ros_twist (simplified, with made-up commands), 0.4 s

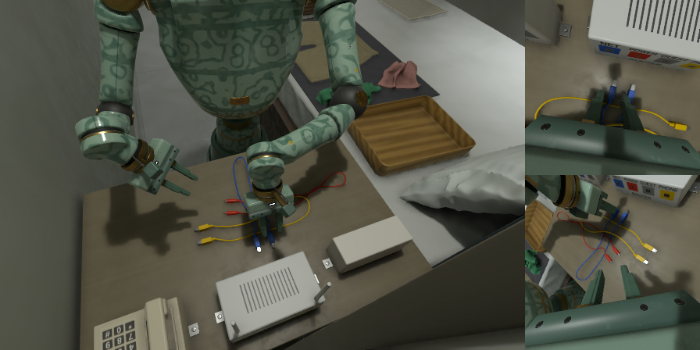R 421 -160 161, 5 58 -81, 79 -52 -32, 30. L 522 30 56, 33 5 -94, 13 -99 0, 30. Base. Camera 799 -56 702, -57 12 -82, 17 98 2

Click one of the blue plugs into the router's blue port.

right_twist: {linear: {x: 0.058, y: 0.039, z: 0.012}, angular: {x: 0.57, y: -0.33, z: 0.90}}
right_gripper: {position: 0.030}
left_twist: {linear: {x: 0.000, y: 0.000, z: 0.000}, angular: {x: 0.00, y: 0.00, z: 0.00}}
left_gripper: {position: 0.030}
cmd_vel: {linear: {x: 0.000, y: 0.000}, angular: {z: 0.000}}
